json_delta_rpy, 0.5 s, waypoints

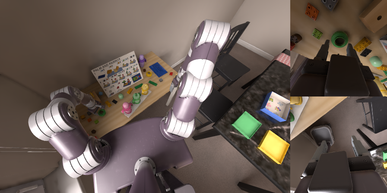R 334 -387 248, 0 0 -100, 0 -100 0, 80. L 428 257 65, -1 -1 -100, 76 -65 0, 58. Base. Camera 4 -21 937, 44 -15 -89, -32 -95 0

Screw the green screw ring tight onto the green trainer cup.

{"right": {"position": {"x": -0.1, "y": -0.2, "z": -0.1}}, "left": {"position": {"x": 3.0, "y": -3.0, "z": -30.2}, "rotation": {"roll": 0.5, "pitch": -0.6, "yaw": 0.4}}, "base": {"forward": -0.1, "left": 0.0, "turn_left": 0.0}}
